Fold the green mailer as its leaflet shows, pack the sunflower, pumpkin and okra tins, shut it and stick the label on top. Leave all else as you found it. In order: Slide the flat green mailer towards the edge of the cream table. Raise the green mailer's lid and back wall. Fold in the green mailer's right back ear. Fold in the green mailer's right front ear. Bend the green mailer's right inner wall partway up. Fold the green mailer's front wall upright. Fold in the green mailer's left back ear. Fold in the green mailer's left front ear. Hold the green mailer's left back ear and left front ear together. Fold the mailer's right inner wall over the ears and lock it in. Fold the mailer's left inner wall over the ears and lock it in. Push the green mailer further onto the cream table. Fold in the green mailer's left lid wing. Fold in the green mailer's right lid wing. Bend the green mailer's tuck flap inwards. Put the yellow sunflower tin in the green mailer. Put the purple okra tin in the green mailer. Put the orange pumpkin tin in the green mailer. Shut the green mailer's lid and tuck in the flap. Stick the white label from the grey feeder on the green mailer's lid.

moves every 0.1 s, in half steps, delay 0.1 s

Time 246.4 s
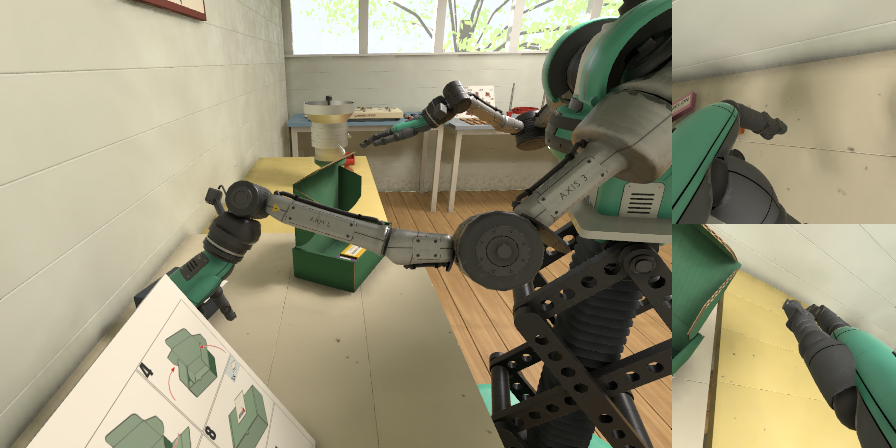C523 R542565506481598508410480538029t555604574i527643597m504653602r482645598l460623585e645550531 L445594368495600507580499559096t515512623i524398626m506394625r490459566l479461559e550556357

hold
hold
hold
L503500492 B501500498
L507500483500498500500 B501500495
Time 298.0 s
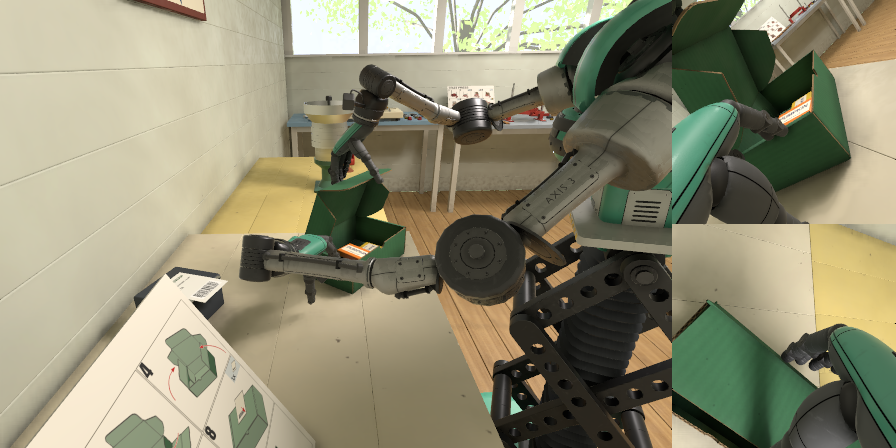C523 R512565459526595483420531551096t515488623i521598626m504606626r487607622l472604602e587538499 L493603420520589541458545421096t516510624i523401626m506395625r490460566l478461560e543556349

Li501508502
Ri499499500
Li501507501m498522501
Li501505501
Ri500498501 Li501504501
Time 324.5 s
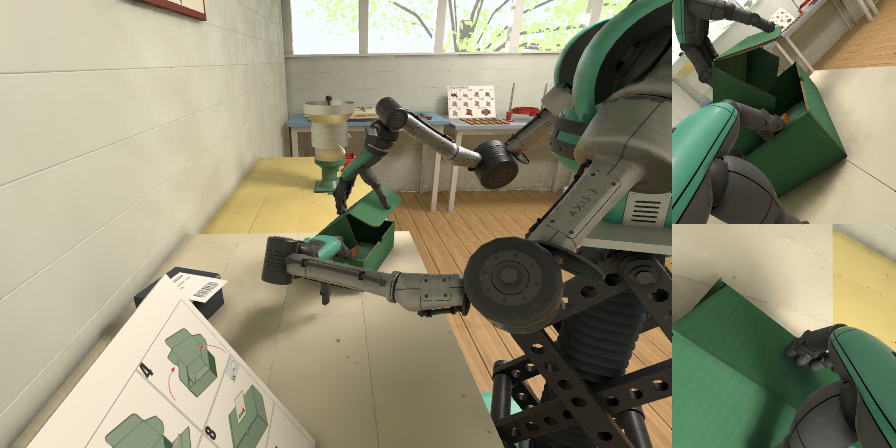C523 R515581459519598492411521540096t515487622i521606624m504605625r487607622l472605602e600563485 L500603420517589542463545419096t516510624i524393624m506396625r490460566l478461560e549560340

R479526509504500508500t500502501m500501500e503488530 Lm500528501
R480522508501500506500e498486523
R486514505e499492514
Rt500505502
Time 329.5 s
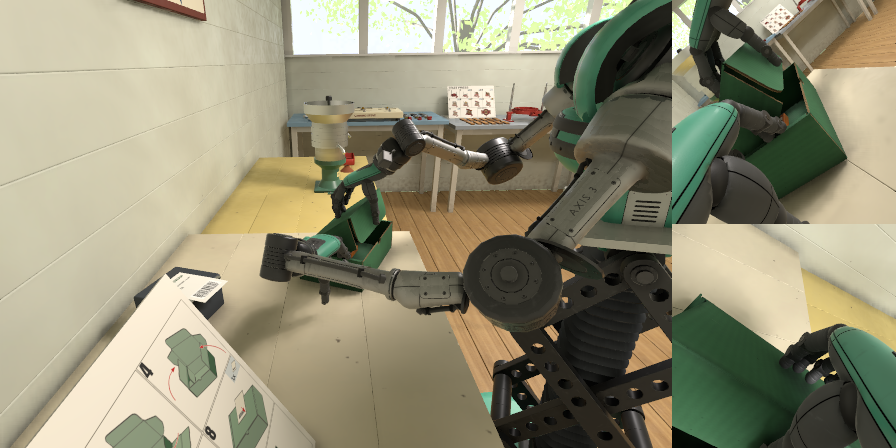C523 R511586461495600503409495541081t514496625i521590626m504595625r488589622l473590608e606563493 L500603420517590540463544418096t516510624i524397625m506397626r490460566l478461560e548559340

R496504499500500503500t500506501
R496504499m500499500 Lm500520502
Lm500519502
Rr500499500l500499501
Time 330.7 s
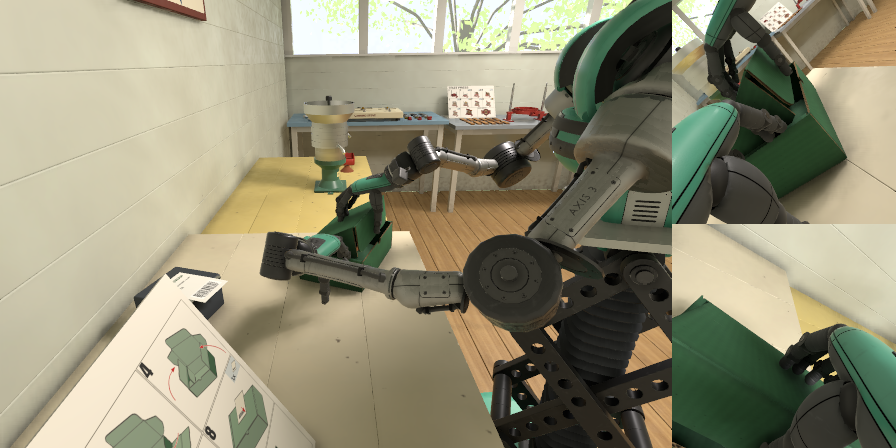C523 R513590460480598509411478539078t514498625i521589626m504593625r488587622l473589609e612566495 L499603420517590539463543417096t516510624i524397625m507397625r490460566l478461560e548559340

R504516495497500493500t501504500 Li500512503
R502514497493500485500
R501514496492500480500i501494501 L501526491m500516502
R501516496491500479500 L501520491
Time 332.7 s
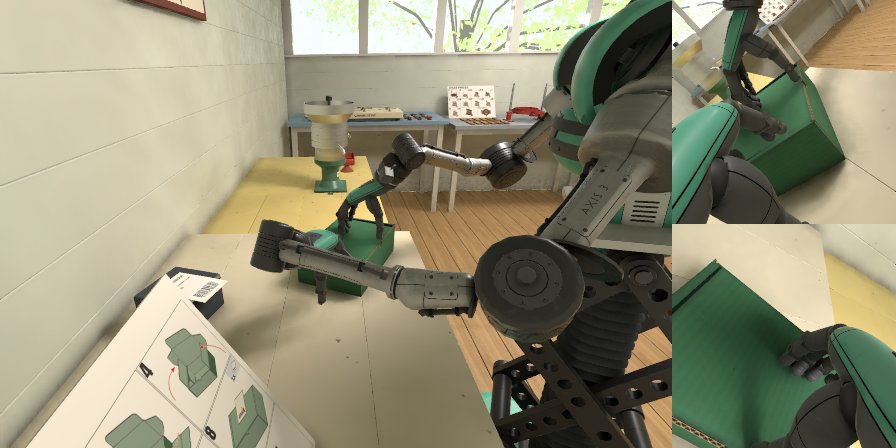C523 R515595458503600499408503540074t515502625i521592626m504591626r488592622l473591608e608565492 L498597411516592535464538415096t516510624i523398626m507397626r490460566l478461560e549556333

R500506500498500496500 L500494497503500500500
R503512500497500493500m499503500 L499482492504500501500
R504514501 L499482492504500501500
R504514501
hold
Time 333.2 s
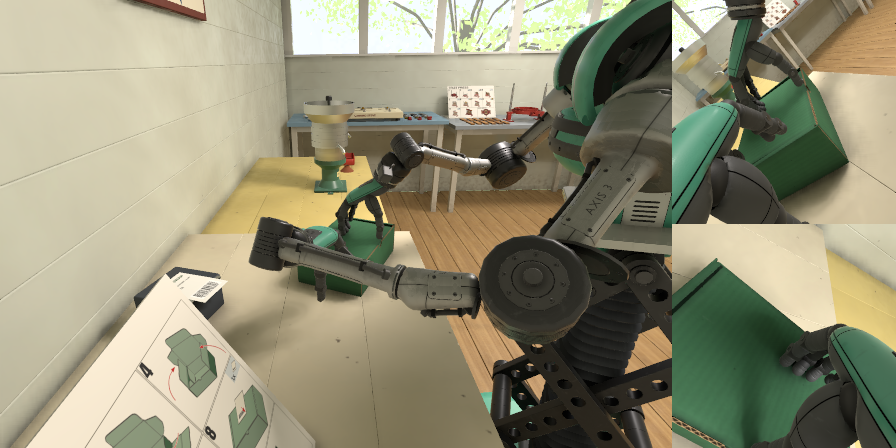C523 R515595458504600498408504540075t515502625i521592626m504592625r488592622l473591608e608565491 L498594410516592537463540416096t516510624i523398626m507397626r490460566l478461560e549556332

hold
Ri500498500 L499500502
hold
R502496501 L499484502
R502470501i500498500 L499462502
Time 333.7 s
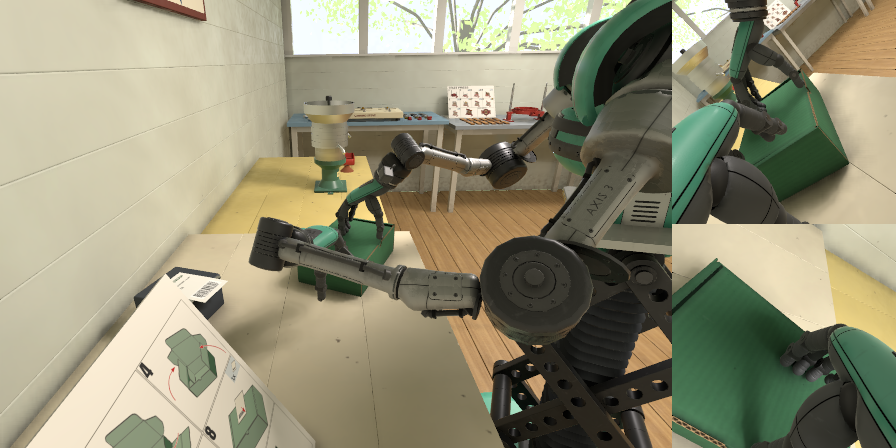C523 R515595458503600498408504540075t515502625i521592625m504592625r488592622l473591608e608565491 L498594410516591537463541416096t516510624i523398626m507397626r490460566l478461560e549556332

R500446500m500500501 L499444502
R501434498i500501500m501498500 L500440500
R503448500i500501500 L501456498
R500476500 L501480498
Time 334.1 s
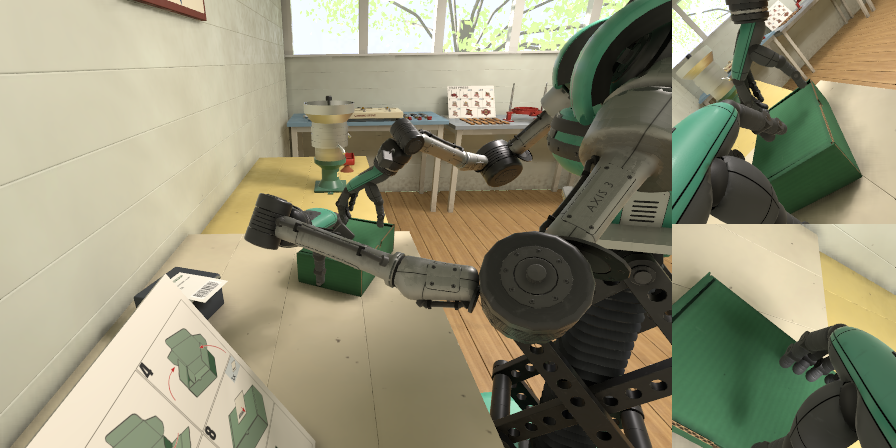C523 R515586458505600498408506540074t515502625i521590625m504593626r488592622l473591608e605563492 L498584410516591537463540416096t516510624i523398626m507397626r490460566l478461560e548554330

hold
hold
L500500500
hold
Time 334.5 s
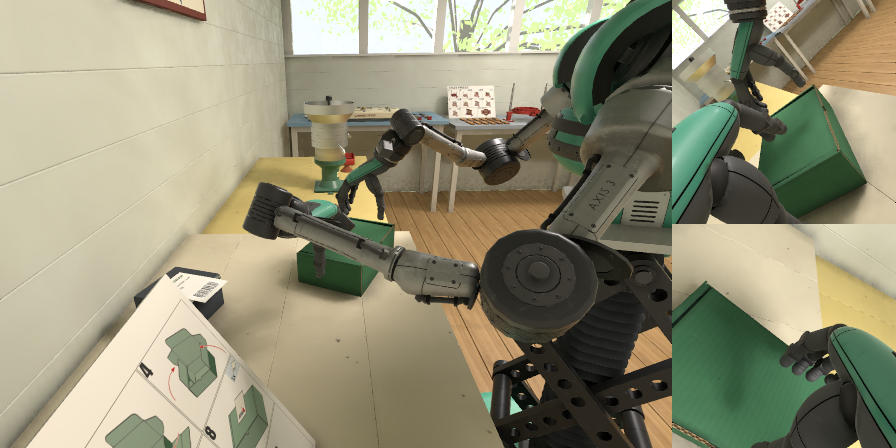C523 R515583458506600498408506540074t515502625i521591625m504592626r488592622l473591608e604563491 L498582410516591537463540416096t516510624i523398626m507397626r490460566l478461560e548553330

R503498500
R506496499
L500498500
hold
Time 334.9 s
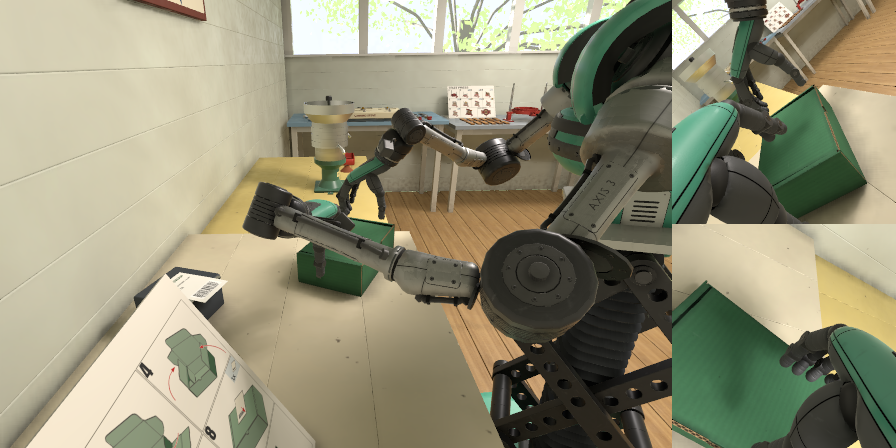C523 R516583458506600498408506540074t515502625i521591625m504592626r488592622l473591608e604563492 L498582410516591537463541416096t516510624i523398626m507397626r490460566l478461560e548553330

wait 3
Li498497499m499513499
Lt499502500i495497499m498539488
Li493497498m499554464
Lt500502500i494498499m500541455
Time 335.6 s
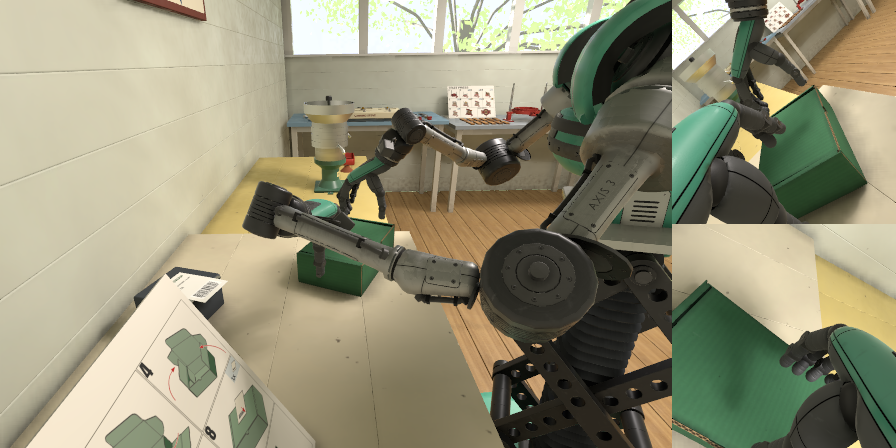C523 R516583458506600498408506540074t515502625i521591625m504592626r488592622l473591608e604563492 L498581410516591537463541416090t515510624i521396625m506414624r490460566l478461560e548553330

Lm501520466
R500500500 Lm501505486
Lm501502493
hold
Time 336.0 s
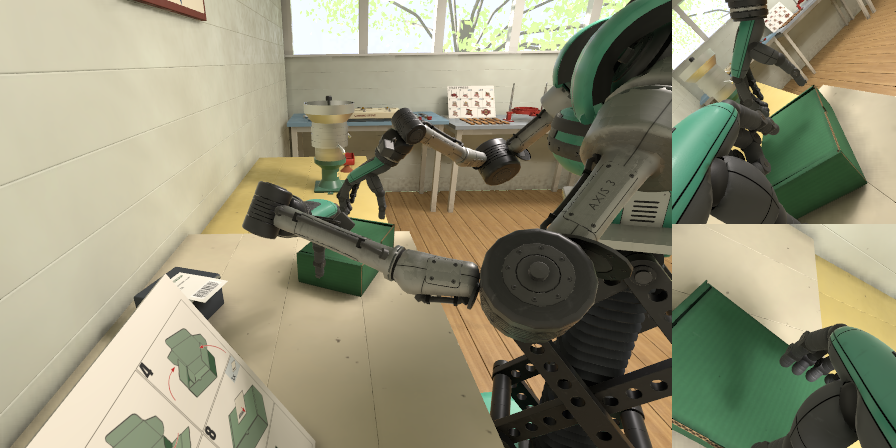C523 R516583458506600498408506540074t515502625i521591625m504592626r488592622l473591608e604563492 L498581410516591537463541416071t515512623i515394624m506456579r490460566l478461560e548553330

R501498508500494500500t500504500i500495500m500495500r500496500l500492501 L496498499496492492500t500496501i500505501
R506498529500480497500t500509500i500489500m500490500r500490500l500486501 L485492497489476475500t500490501i500510501
R509498546500468497500t500511500i500488500m500488500r500489500l500486501 L475486494481464462500t500488501i500512501
R510498551500462497500t500510500i500488500m500488500r500488500l500489500 L469484495477460456500t500487500i500513500
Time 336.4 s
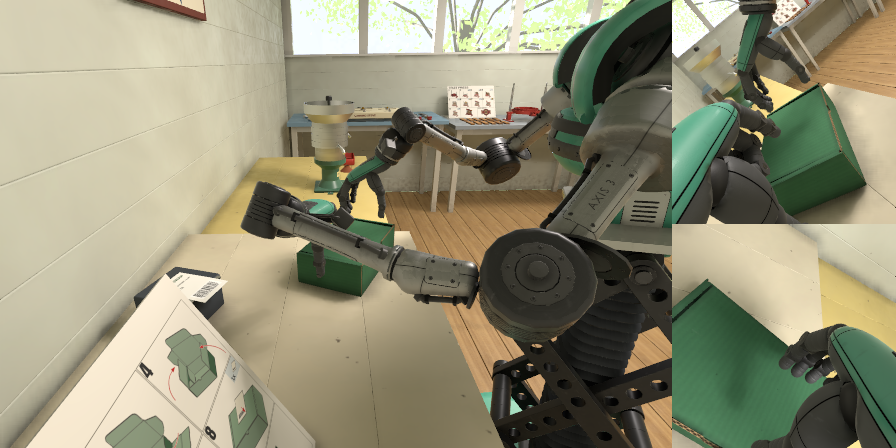C523 R516583461506600498406507534066t515506625i521586625m504587626r488588622l473583609e606562494 L497581409521591535473540412064t515508624i515400625m507457575r490460566l478461560e547553330

R510498551500460497500t500510500i500488500m500488500r500488500l500489500 L469486495477458456500t500488500i500514500
R510496551500462497500t500509500i500488500m500487500r500488500l500496500 L470488493480456456500t500488500i500514500
R509496549500462497500t500510500i500495500m500489500r500489500l500495500 L470488491482456457500t500486500i500513500
R509496549500462497500t500510500i500494500m500494500r500494500 L470490491483456458500t500488500i500512500
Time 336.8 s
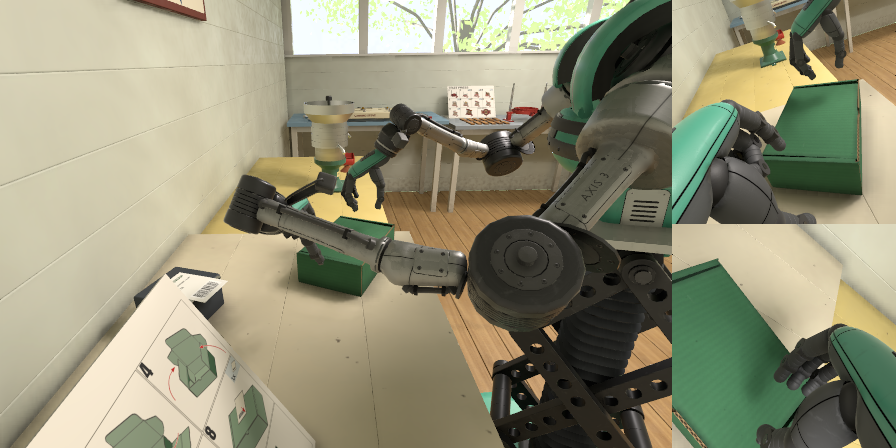C523 R518582471509600500401509506038t515519625i521570626m504571626r488572622l472570609e612560503 L491578408540587530513527405039t516492624i515418625m507457575r490460566l478461560e545550330

R511498550501462496500t500503499m500499499r500496500 L471492492484456457500t500490500i500510500
R510498551499462494500t500511497i500491498m500496498 L471496492487456456500t500492500i500504500e494486491
R508496550498462496500t500501500i500499500m500499500r500499500 L471496489487454456500t500498500i500503500
R508496550500462497500t500509498i500497499m500497500 L472498487489454457500t500497500
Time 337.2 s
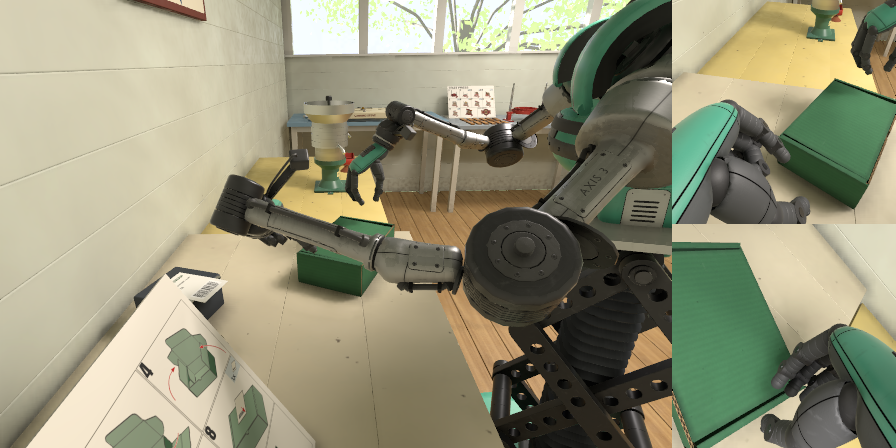C523 R521582482511599503403512479022t516527624i521564625m504565625r488565622l472567609e615555510 L485576406555575536548506413020t515479625i515430625m507457575r490460566l478461560e543547329

R511498550500462497500t501514496i500494498m500497499 L474500488489454457500t500496499i500505499m500500499l501500499
R511498550500462497500t500498500i500502500m500501500 L475500490490454456500t500499500i500501500l501500500
R508498540500468497500t499493502 L475500490492454457500t500494499i500505499l500500499
R505498521i500506502 L475504490493452458500t501487497i502512497m500500497r500500497l500500498
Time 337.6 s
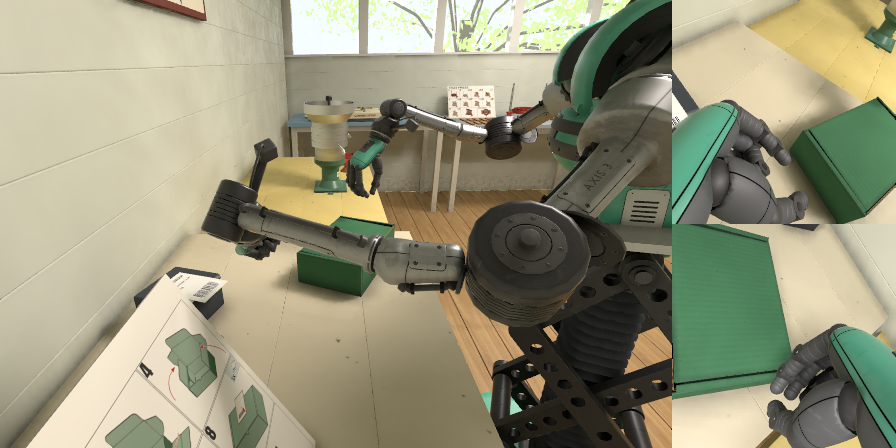C523 R522581493512599506413514453007t516539621i521559624m504562624r488565622l472567609e616551515 L480575404562559551573480434015t516475624i515433625m507457574r490460566l479461559e543545327

L475506487494452456500t500498500i500501500m499500500r499500500l500501500
L477506488496452458500t499505501i499494501r500500501
L477506488498452459500l500500501
R500500500 L478508489498450459500i499496501
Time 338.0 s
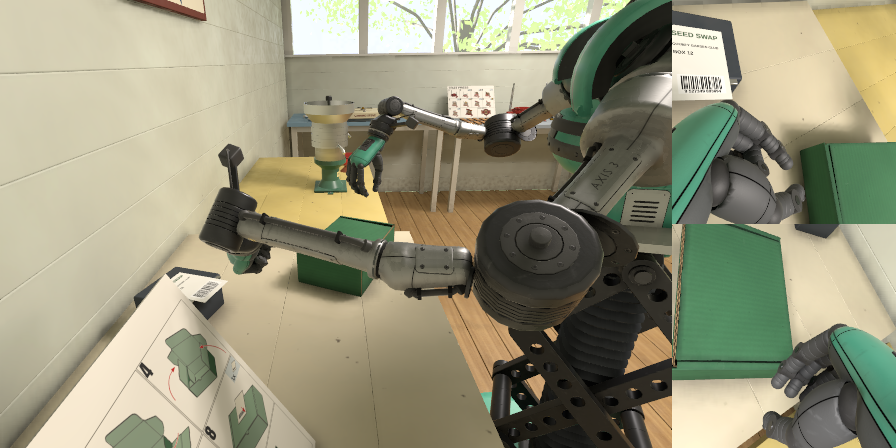C523 R523581495512599507417514446021t515529624i521565626m504564625r488565622l472567609e616550516 L474576403557543570580453463009t515471624i516436624m506457573r490460565l479461559e544544325

L479510488500450458500
L481512489500450458500
L481512489502450460500
L481512492501450461500
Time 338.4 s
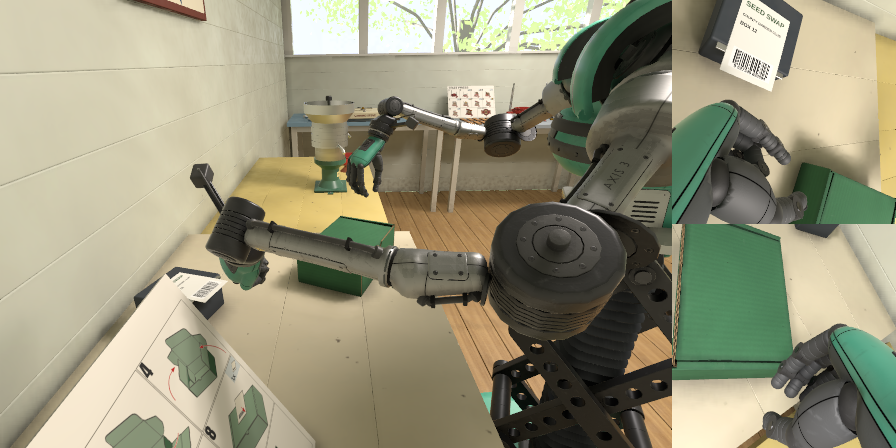C523 R523581495513599507417514447021t515529624i521565626m504564625r488565622l472567609e616550516 L469577401539529587571430491016t515475624i515432625m506457574r490460566l478461559e546544321

L481516492502450460500e506488485
L481514492504448461500
L481514492505448462500
L483518493507448463500
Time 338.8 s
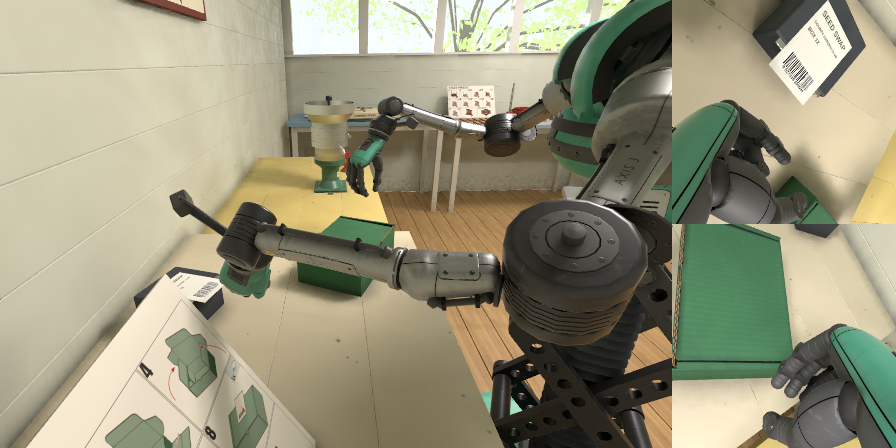C523 R523581495512599507417514447021t515529624i521565626m504564625r488565622l472567609e616550515 L464580400511520597547413512016t515475624i515432625m506457574r490460566l478461559e548542318

L482518494510448463500
L482520494510448463500
L482522494509448464500
L481528496508452469500
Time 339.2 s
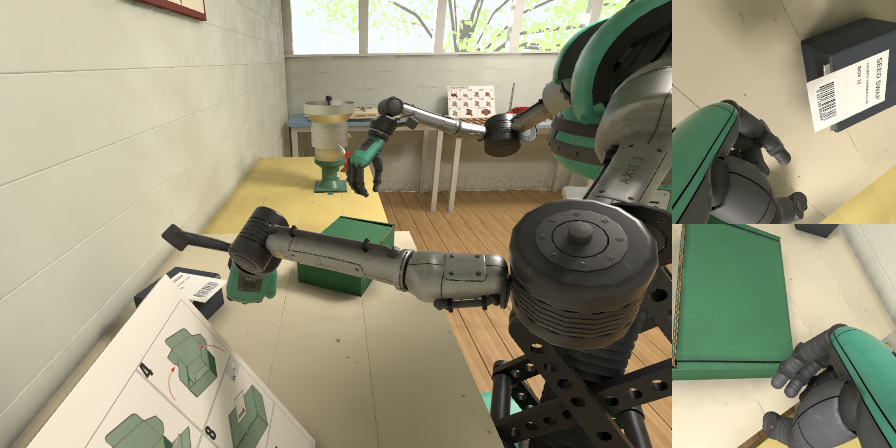C523 R523581495513599507417514447021t515529624i521565626m504564625r488565622l472567609e616550515 L459584398478515596515403519016t515475624i515432625m506457574r490460566l478461559e548542317

L480544500508462476500
L475572504503478485500
L478574506500492493500
L489542505
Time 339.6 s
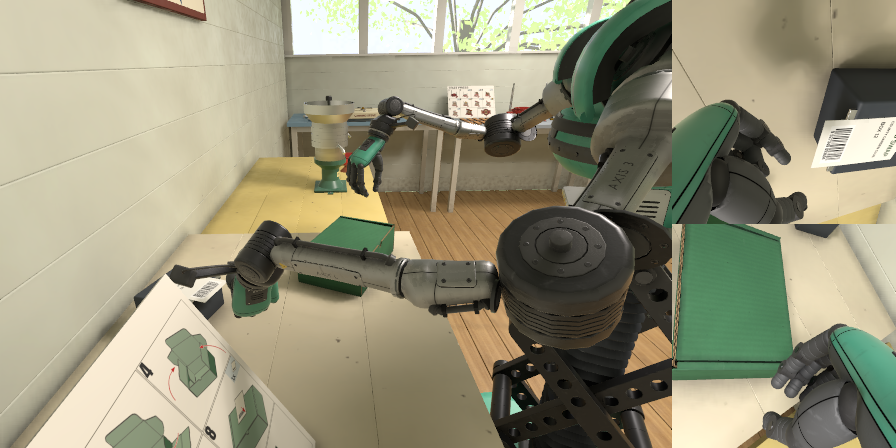C523 R523581495512599507417514447021t515529624i521565626m504564625r488565622l472567609e616550515 L453594398456517588493401516016t515475624i515432625m506457574r490460566l478461559e547545322

L497510500
hold
hold
L482500504
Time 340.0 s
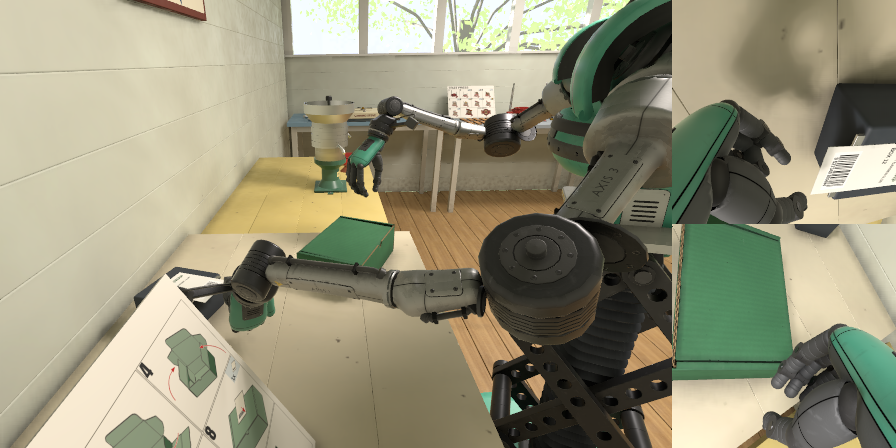C523 R523581495512599507417514447021t515529624i521565626m504564625r488565622l472567609e616550515 L452599398456518588492402516016t515475624i515432625m506457574r490460566l478461559e547548325

L463500510
L455500514
L459500512
L475498507500498500500
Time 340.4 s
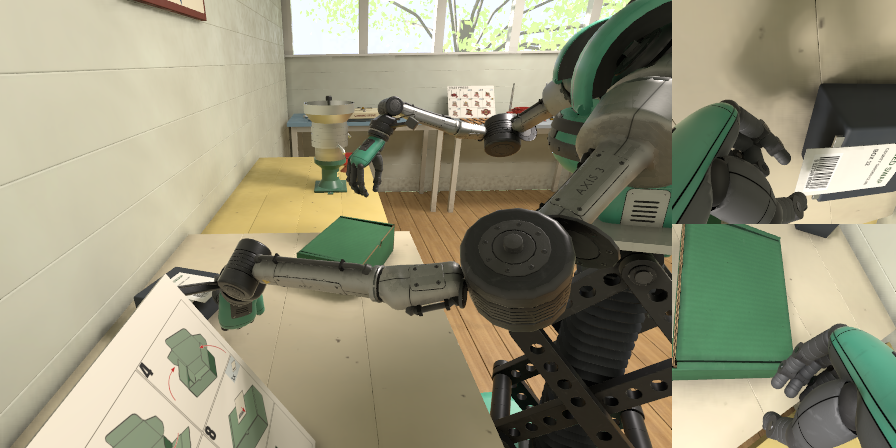C523 R523581495513599507417514447021t515529624i521565626m504564625r488565622l472567609e616550515 L446599400456517588492402516016t515475624i515432625m506457574r490460566l478461559e543548331

hold
hold
hold
L500500500t500497500i500503500
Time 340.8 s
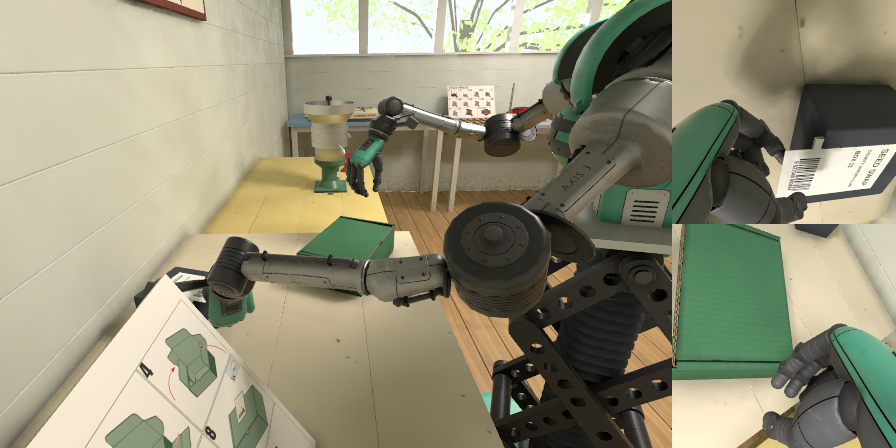C523 R523581495512599507417514447021t515529624i521565626m504564625r488565622l472567609e616550515 L442599401455517588492402515016t515475624i515432625m506457574r490460566l478461559e541548335

Lt500495500i500505500
Lt500495500i500505500
Lt500495500i500505500
Lt500496500i500505500
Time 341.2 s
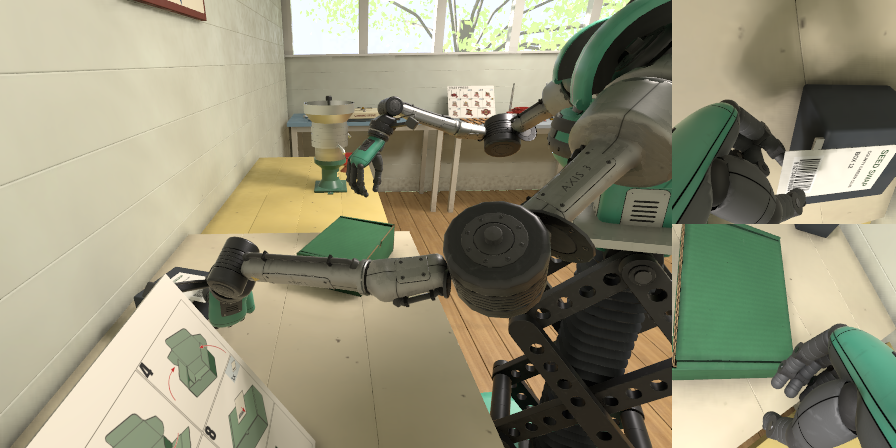C523 R523581495513599507417514447021t515529624i521565626m504564625r488565622l472567609e616550515 L442599401455518588492402516010t515471624i515435626m506457574r490460566l478461559e541548335

Lt500496500i500505500
Lt500496500i500506500
Lt500496500i501506500
Lt500496500i501506500
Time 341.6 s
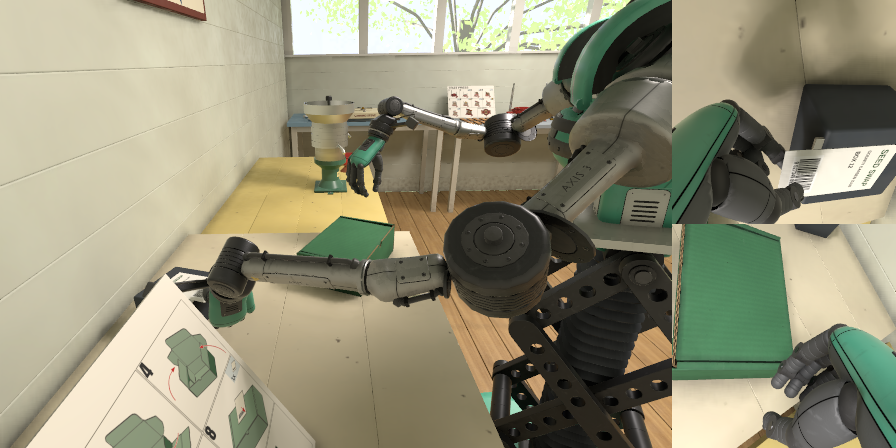C523 R523581495513599507417514447021t515529624i521565626m504564625r488565622l472567609e616550515 L442599401455517588492402516002t515466624i516441626m506457574r490460566l478461559e541548335

Lt500496500i501506500
Lt500495500
Lt500495500
Lt500499499i500503499
